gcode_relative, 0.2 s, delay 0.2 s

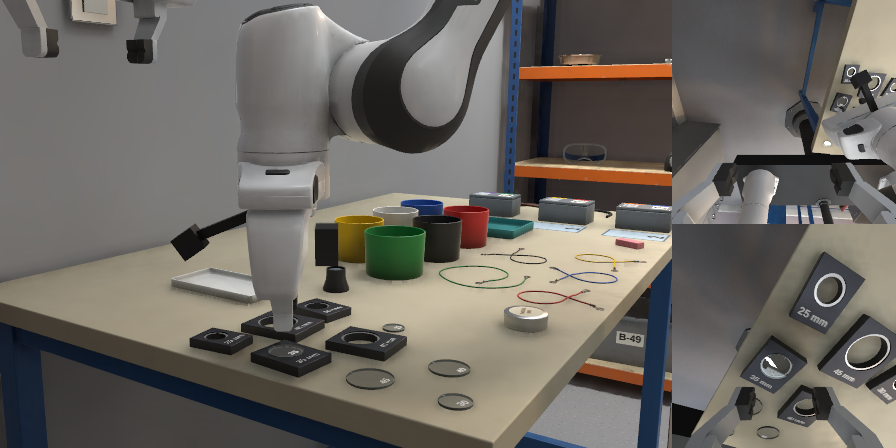R 511 46 833, -1 -1 -100, 44 -90 0, 49. L 549 239 1075, 0 0 -100, 0 -100 0, 80. Camera 168 611 1036, 45 -88 -18, -89 -45 0

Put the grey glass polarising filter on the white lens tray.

G4 P0
